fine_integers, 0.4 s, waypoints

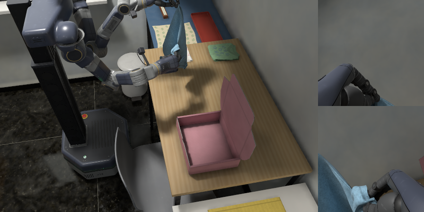R 532 -227 1122, 42 83 -37, 89 -31 33, 0, tips 15 38 125, 24 50 125, 7 51 127, -10 41 57, -22 41 52. L 563 -95 1303, 87 -17 -46, -47 1 -89, 0, tips 13 -47 123, 22 -41 122, 6 -53 127, -10 -43 56, -22 -42 51. Base. Camera 296 -1223 1996, 10 62 -78, 98 -17 -1
53234,-22652,112160,-17249,-15409,-14614,0,1473,3808,12537,2378,5006,12496,685,5081,12721,-968,4148,5691,-2171,4091,5156,56301,-9462,130309,-15050,16748,-10908,0,1275,-4727,12254,2191,-4116,12225,612,-5320,12711,-1006,-4306,5594,-2171,-4165,5102,0,0,0

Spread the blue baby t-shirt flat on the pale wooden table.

53237,-24950,115303,-18739,-17475,-15223,60,2090,8396,9777,1762,3062,11423,279,2654,11034,-1068,4248,5591,-2162,4168,5109,55898,-7927,129283,-15193,16758,-10777,46,2102,-8262,9953,1541,-2749,11345,377,-2913,11135,-1019,-4335,5574,-2132,-4164,5100,16,-3,1
